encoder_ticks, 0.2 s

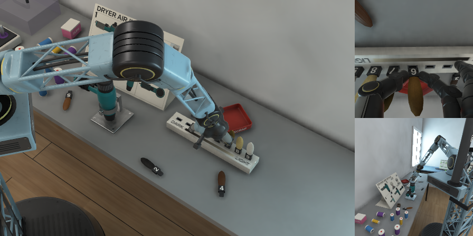R joints 28 62 27 103 -31 5 -113, 775 -1 68, 30 28 -91, -60 80 5, 19, tips 0 -22 175, 30 94 176, 0 19 178, -30 94 176. Torso joints 655. Base. Camera 343 -1031 1456, 17 63 -76, 97 -25 1
2370,2759,2357,3221,1697,2107,757,19,0,-22,175,30,94,176,0,19,178,-30,94,176,655,0,0,2048

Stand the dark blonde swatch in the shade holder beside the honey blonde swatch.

2370,2759,2358,3222,1698,2107,757,19,0,-23,175,30,94,176,0,20,178,-30,95,176,655,0,0,2048
